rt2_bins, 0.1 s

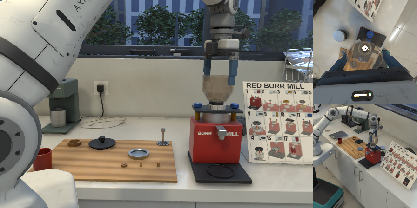R 623 282 1086, 1 1 -100, 2 -100 -1, 108. Base. Camera 154 -308 1158, 39 90 -21, 92 -39 2

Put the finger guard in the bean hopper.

0 127 128 139 128 128 128 5 128 128 128
